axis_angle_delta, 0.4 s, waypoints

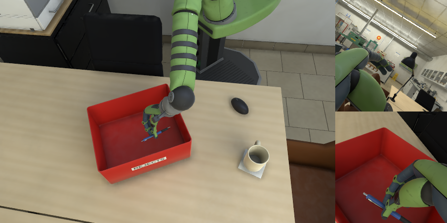R 439 -849 166, 18 -26 -95, -98 -15 -15, 5, tips 15 30 147, 23 50 143, 7 49 144. L 515 83 371, 5 -98 -18, -92 3 -40, 118, tips 15 27 141, 23 -110 144, 6 -110 144. Camera 837 -1010 978, -46 27 -84, 58 81 -6

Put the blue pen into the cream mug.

right position: 4.9 5.1 7.0; rotation: -0.86 -0.18 0.48 20.1; gripper: 0.0; thumb: 0.1 1.0 0.0; index: -0.1 -0.5 -0.2; middle: 0.0 -0.4 -0.2
left position: 0.0 0.1 0.0; rotation: -0.61 -0.36 0.71 0.1
